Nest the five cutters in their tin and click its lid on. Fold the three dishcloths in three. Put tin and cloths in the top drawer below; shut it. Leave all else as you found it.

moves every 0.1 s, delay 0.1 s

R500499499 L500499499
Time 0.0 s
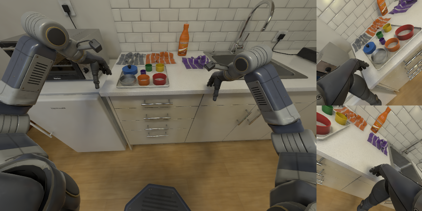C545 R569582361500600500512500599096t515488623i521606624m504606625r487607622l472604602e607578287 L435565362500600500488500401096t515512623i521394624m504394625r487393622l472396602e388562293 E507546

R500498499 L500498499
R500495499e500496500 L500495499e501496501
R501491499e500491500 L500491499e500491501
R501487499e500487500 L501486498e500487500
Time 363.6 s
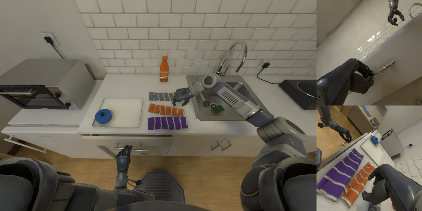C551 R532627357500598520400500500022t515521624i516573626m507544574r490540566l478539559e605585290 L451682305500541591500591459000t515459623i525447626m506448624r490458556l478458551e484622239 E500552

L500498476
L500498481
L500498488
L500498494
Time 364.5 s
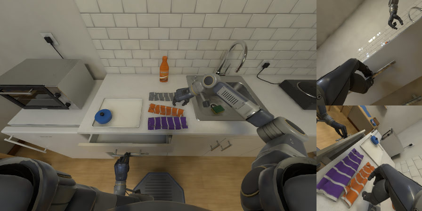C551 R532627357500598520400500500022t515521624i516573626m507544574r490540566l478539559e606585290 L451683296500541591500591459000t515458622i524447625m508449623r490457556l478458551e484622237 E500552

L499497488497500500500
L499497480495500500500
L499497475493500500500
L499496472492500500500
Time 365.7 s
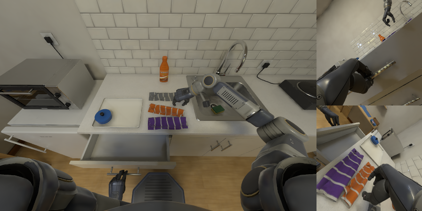C551 R532627357500598520400500500022t515521624i516573626m507544574r490540566l478539559e606585290 L451683269501565576500576435000t515458622i523449625m504451622r490457556l478458551e492614230 E500552

L499495484496500501500t507465478m501506496
hold
L499496496t506467480i498520490m501512492
hold
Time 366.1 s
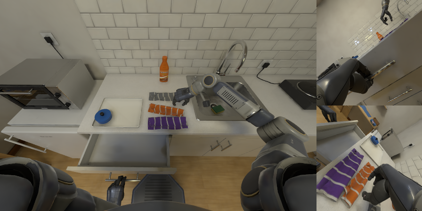C551 R532627357500598520400500500022t515521624i516573626m507544574r490540566l478539559e605585290 L451683263501570572499572430000t514458622i520448625m504450623r490457556l478458551e494612226 E500552

hold
Lt503474487i497514493m498508495
Lt500490496i498505498m499503498
L501495496t499500500i498499500m500499500
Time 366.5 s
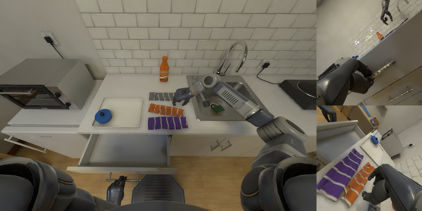C551 R532627357500598520400500500022t515521624i516573626m507544574r490540566l478539559e606585290 L450683263500570572499572430000t516458622i525449625m506451622r490457556l478458551e494612226 E500552

L501496496t499501499i497497500m501497500
Lt500501499i499497500m500497500
Lt500501499i499496500m500497499
Lt500509500i500486500m501487500r500502504l500501504
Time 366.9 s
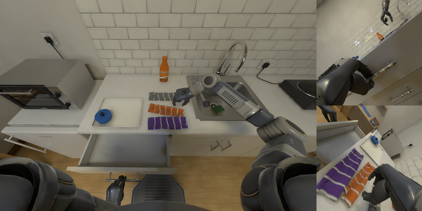C551 R532627357500598520400500500022t515521624i516573626m507544574r490540566l478539559e605585290 L450682263500569572499572431001t515464623i523447625m506448623r490457556l478458551e494612226 E500552

Lt500512500m500485501r500501503l500501503
Lt500510501i501491500r500502506l501502505
Lt500503501i501497501m500496502r500501504l500500503
Lm500500501l500500503
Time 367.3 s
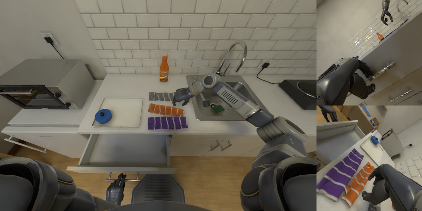C551 R532627357500598520400500500022t515521624i516573626m507544574r490540566l478539559e605585291 L450682263500569572499572431025t515473623i523434625m507434624r490458559l478459554e494612226 E500552

Lr500500502l500500503
L499499499m500501500r500500502l500500502
L499499498r500500502
L499499498r500500502l501500501
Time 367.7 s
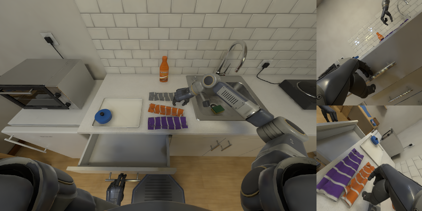C551 R532627357500598520400500500022t515521624i516573626m507544574r490540566l478539559e605585291 L450682263500570572499572430027t515474624i524433626m506432625r490460563l478460558e494612226 E500552

L500499498r500500502
hold
L499499499l500501501
L499499499
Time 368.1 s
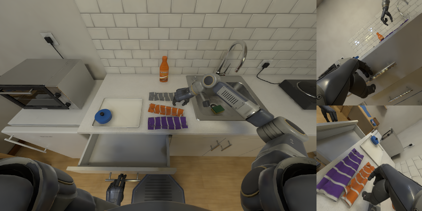C551 R532627357500598520400500500022t515521624i516573626m507544574r490540566l478539559e605585291 L450681263500570572499572430027t515474624i524433626m506433625r490460566l479460559e494612226 E500552

hold
hold
L499498496
L499495494e502500505
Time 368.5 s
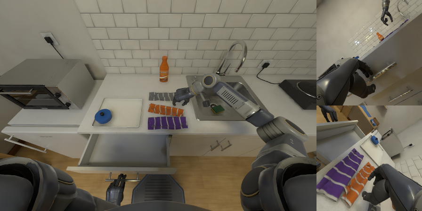C551 R532627357500598520400500500022t515521624i516573626m507544574r490540566l478539559e605585291 L450681262500570572499572430027t515474624i524433626m506433625r490460566l478461560e494611226 E500552

L499491492e504499506
L499487490499500499500e506497506
L500479492496500499500e513490507
L499472495492500500500
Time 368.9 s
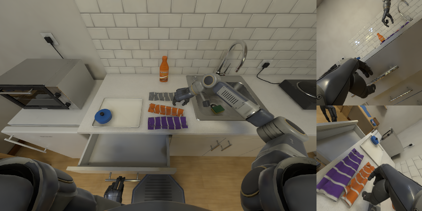C551 R532627357500598520400500500022t515521624i516573626m507544574r490540566l478539559e605585291 L450677259501570571499571430027t515474624i524433626m506433625r490460566l478461560e496611228 E500552

L500466498489500500500e524474503
L499462500488500500500e525470501
L498461503488500500500
L496463506489500501500e518479514
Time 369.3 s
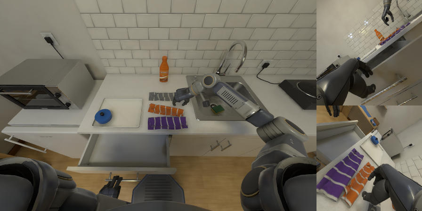C551 R532627357500598520400500500022t515521624i516573626m507544574r490540566l478539559e605585291 L450661258501582557499557418027t515474624i524433626m506433625r490460566l478461560e506600229 E500552

L491468514490502502500e511488515
L485473522491504502500e504496507
L481477528493506502500e497505499
L478479531494506502500
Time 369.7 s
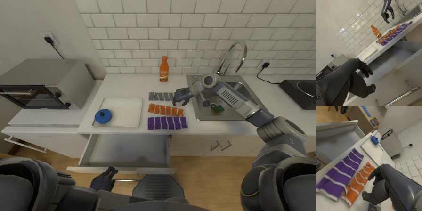C551 R532627357500598520400500500022t515521624i516573626m507544574r490540566l478539559e605585291 L446648265501590543494543410027t515474624i524433626m506433625r490460566l478461560e511594234 E500552

L478480533494506502500
L478480533494506502500e476526481
L478480533494506503500
L478480534494507503500
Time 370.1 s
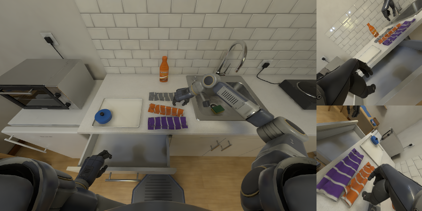C551 R532627357500598520400500500022t515521624i516573626m507544574r490540566l478539559e605585291 L436639280501594533484533407027t515474624i524433626m506433625r490460566l478461560e504603228 E500552

L478479534494507502500
L478480534494506502500
L479483534494505502500
L481485536494504501500
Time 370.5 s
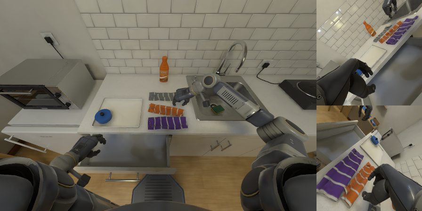C551 R532627357500598520400500500022t515521624i516573626m507544574r490540566l478539559e605585291 L427630295500597523473522406027t515474624i524433626m506433625r490460566l478461560e478623228 E500552

L483489539494503501500
L485493540494502501500
L485496541495501500500
L485496541495501500500
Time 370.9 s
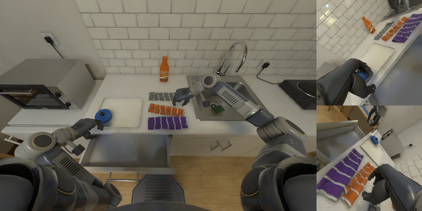C551 R532627357500598520400500500022t515521624i516573626m507544574r490540566l478539559e606585290 L420626313500599513469512406027t515474624i524433626m506433625r490460566l478461560e450632243 E500552

L486496541495502500500e460494533
L486497541495502501500
L485499540495501501500
L488501538496501500500
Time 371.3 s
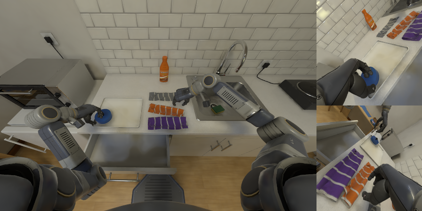C551 R532627357500598520400500500022t515521624i516573626m507544574r490540566l478539559e606585290 L413625331500600503466503406027t515474624i524433626m506433625r490460566l478461560e432629259 E500552

L490507533
L493512527500500500500
L496512519
L497509511
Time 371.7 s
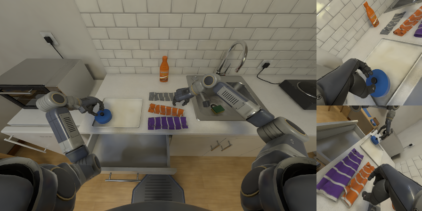C551 R532627357500598520400500500022t515521624i516573626m507544574r490540566l478539559e606585290 L409629345501600500465500406027t515474624i524433626m506433625r490460566l478461560e425624268 E500552

L499505504
L500501500
hold
hold
hold
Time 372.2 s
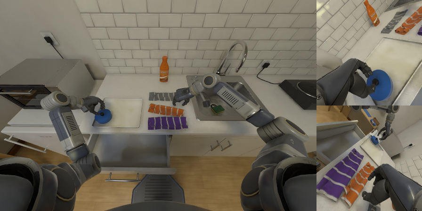C551 R532627357500598520400500500022t515521624i516573626m507544574r490540566l478539559e606585290 L409631348500600500465500406027t515474624i524433626m506433625r490460566l478461560e425624269 E500552

hold
hold
L500498499
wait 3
L500502498t500506500i500493500m500493500
L500504498
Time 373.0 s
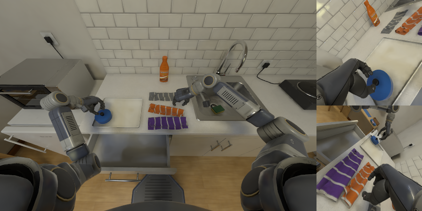C551 R532627357500598520400500500022t515521624i516573626m507544574r490540566l478539559e606585290 L409631348500600500465500406027t515474624i524433626m506433625r490460566l478461560e425624269 E500552

L500506498
L500508498t500502500
L500510498t500501500
L500510499
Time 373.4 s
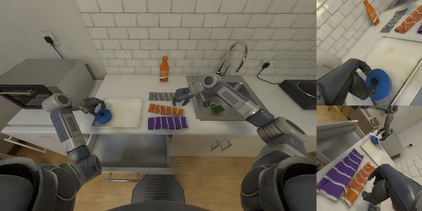C551 R532627357500598520400500500022t515521624i516573626m507544574r490540566l478539559e606585290 L409634347500600500465501406039t515480624i524426626m506426625r490460566l478461560e426625268 E500552

L501509499
L501509499
L500507499
L500504499
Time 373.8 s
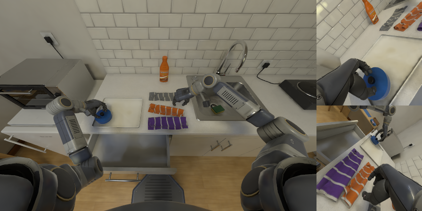C551 R532627357500598520400500500022t515521624i516573626m507544574r490540566l478539559e606585290 L409638347500600500465500406040t515480624i524426626m506426625r490460566l478461560e428626266 E500552

hold
hold
hold
Lt500495500i500506500m500505500
hold
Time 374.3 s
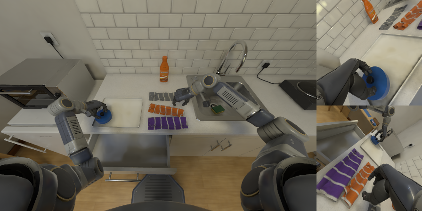C551 R532627357500598520400500500022t515521624i516573626m507544574r490540566l478539559e606585290 L409639347500600500465500406040t515480624i524426626m506426625r490460566l478461560e428626265 E500552

Li500506499m500505500
Lt500496500i500506499m500505500
Li500505500m500505500
Lt500496500m500505500
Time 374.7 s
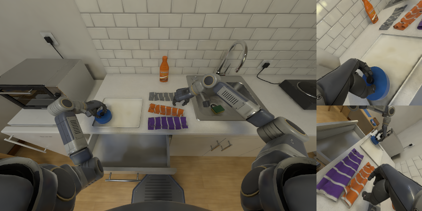C551 R532627357500598520400500500022t515521624i516573626m507544574r490540566l478539559e606585290 L409639347500600500465500406026t515474624i524434625m506433625r490460566l478461560e428626265 E500552

Lt500496500i500504500m500505500
Lt500496500i500505500m500505500
Lt500499500i500505500m499500500
Lt500496499i500502499m500502499
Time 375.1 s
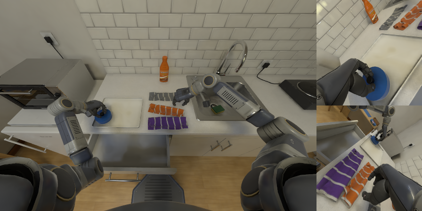C551 R532627357500598520400500500022t515521624i516573626m507544574r490540566l478539559e606585290 L409639347500600500465501406019t515472625i524438626m506437626r490460566l478461560e428626265 E500552

Lt501487496i499504498m500506497r500500498l501500498
Lt501484495i499506497m500507497r500500497
Ll501500497
Lt501486496i499507498m499508497r500500497
Lr500500497l501500497
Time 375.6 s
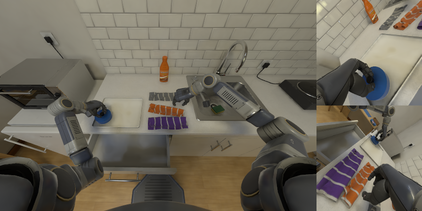C551 R532627357500598520400500500022t515521624i516573626m507544574r490540566l478539559e606585290 L409640347500600500465500406017t515470624i524439625m506438625r490460563l479461557e428626265 E500552

Lm500508497r500500497
hold
L500498499r500500497l500500498
L500495499
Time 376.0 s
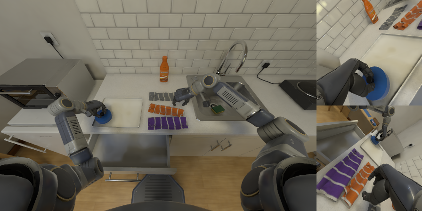C551 R532627357500598520400500500022t515521624i516573626m507544574r490540566l478539559e606585290 L409639347500600500465500406017t515470624i524439625m506438625r490460560l480461555e428626265 E500552

L500490499
L500486499r500499498l500499498
L500483499
L500483499t501484495i498508497m499508497
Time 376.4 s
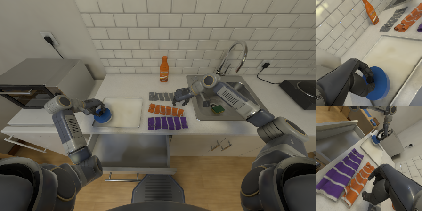C551 R532627357500598520400500500022t515521624i516573626m507544574r490540566l478539559e606585290 L409636347500600500466501406017t515470624i524439625m506438625r491460558l479461553e427626267 E500552

L500485499t502482494i498509497m499509496r499499499l500499499
L500489499t502480494i498510497m499510496
L500493498t502480493m500510496r499498499
Ll500499500
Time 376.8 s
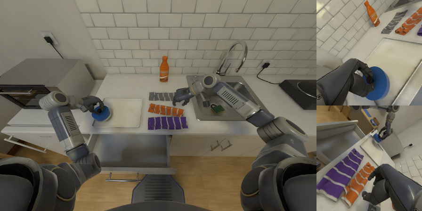C551 R532627357500598520400500500022t515521624i516573626m507544574r490540566l478539559e606585290 L409630347500600500465500406016t515469624i524439625m506438625r490459556l478459551e425624269 E500552

hold
hold
L500499494
L500499486500499500500
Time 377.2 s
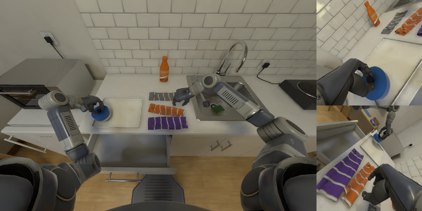C551 R532627357500598520400500500022t515521624i516573626m507544574r490540566l478539559e606585290 L409629347500600500465500406016t515469624i524439625m506438625r490457556l478458551e425624269 E500552

L499499477500498500500
L499499470500498500500
L498498467500498500500
L498498467499498500500
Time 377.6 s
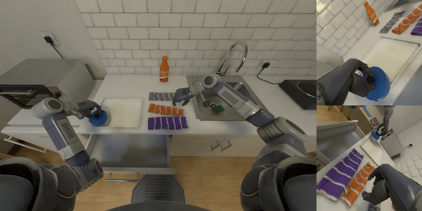C551 R532627357500598520400500500022t515521624i516573626m507544574r490540566l478539559e606585290 L408629336500600501468501405016t515469624i524439625m506438625r490457556l478458551e428627264 E500552

L498499467499498500500
L498499467500497500500
L499499467500497500500
L499499468499498500500
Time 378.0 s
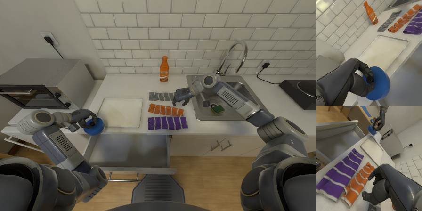C551 R532627357500598520400500500022t515521624i516573626m507544574r490540566l478539559e606585290 L407629322500600501472501404016t515469624i524439625m506438625r490457556l478458551e433629257 E500552

L498501469499498500500
L497505471500498500500
L498510475500498500500
L498514479500497500500
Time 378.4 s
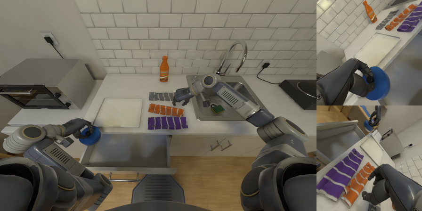C551 R532627357500598520400500500022t515521624i516573626m507544574r490540566l478539559e606585290 L406631309500600500475500403016t515469624i524439625m506438625r490457556l478458551e439631251 E500552

L498517481500497500500
L498520483499498500500
L498522487
L499523491500499500500
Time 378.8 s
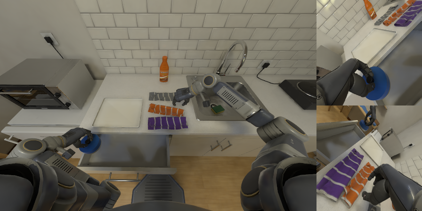C551 R532627357500598520400500500022t515521624i516573626m507544574r490540566l478539559e606585290 L406639301500600500479500402016t515469624i524439625m506438625r490457556l478458551e448632245 E500552

L499524495
L500525498
L500526499
L500526499
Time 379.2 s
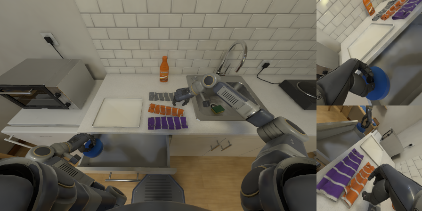C551 R532627357500598520400500500022t515521624i516573626m507544574r490540566l478539559e606585290 L405651300500600500480500402016t515469624i524439625m506438625r490457556l478458551e455631241 E500552

L500525499
L500525499
L500525499
L500525498
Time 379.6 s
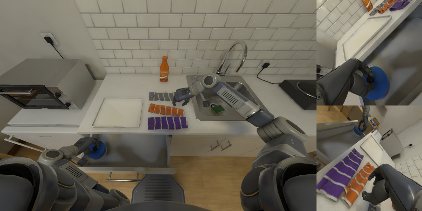C551 R532627357500598520400500500022t515521624i516573626m507544574r490540566l478539559e606585290 L405663300500600500480500402016t515469624i524439625m506438625r490457556l478458551e459630238 E500552

L500519498
L500511499
L500505499
hold
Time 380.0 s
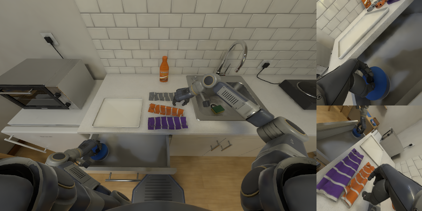C551 R532627357500598520400500500022t515521624i516573626m507544574r490540566l478539559e606585290 L405671299500600500480500402016t515469624i524439625m506438625r490457556l478458551e461630237 E500552

hold
hold
L500502500
L499505501
L499506500
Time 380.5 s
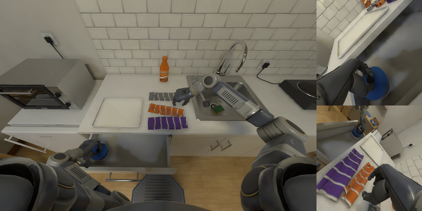C551 R532627357500598520400500500022t515521624i516573626m507544574r490540566l478539559e606585290 L405671300500600500480500402016t515469624i524439625m506438625r490457556l478458551e461630237 E500552

L500506499
L500506499
L500505499t501481494i498511496
L500504499
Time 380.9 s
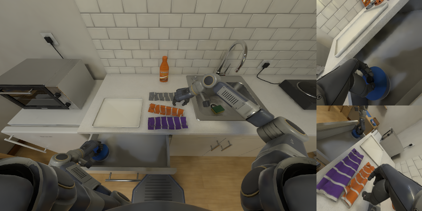C551 R532627357500598520400500500022t515521624i516573626m507544574r490540566l478539559e606585290 L405675300500600500479500402016t515469624i524439625m506438625r490457556l478458551e461630237 E500552

L500503499
L500503499
L500502499
hold
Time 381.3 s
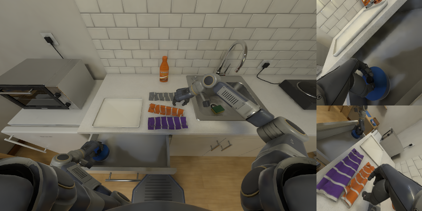C551 R532627357500598520400500500022t515521624i516573626m507544574r490540566l478539559e606585290 L405676300500600500480500402016t515470624i524440625m506438625r490457556l478458551e462630237 E500552

hold
Lt501490497i499505498m500505498
L500500499t501500500i500500501m500501500
Lt500501500i500498500m500499500
L500500499t500502500i500497500m500497500
Lt500503500i500496500m500496500
Lt500508500i500491500m500491500r500501502l500501501
Lt500508500i500490500m500491500r501503503l500500503
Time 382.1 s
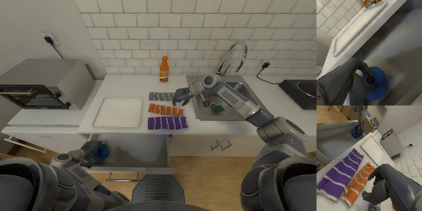C551 R532627357500598520400500500022t515521624i516573626m507544574r490540566l478539559e606585290 L405676300500600500480500402024t515474624i524436625m506434625r490457556l478458551e462630237 E500552

Li500491500r500502506l500501504
Li500496500r500501504l501503504
Lr500500503l501502505
Lr500500502
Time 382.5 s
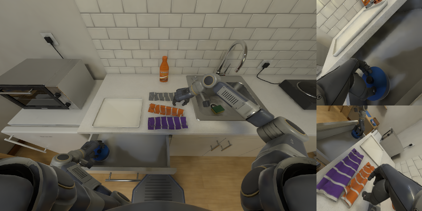C551 R532627357500598520400500500022t515521624i516573626m507544574r490540566l478539559e606585290 L405676300500600500480500402040t515480624i524426625m506426625r490460562l478461556e462630237 E500552

Lr500500502
L500499499r500500502l500500502
L500495499r500500502
L500489499r500500502
L500482499
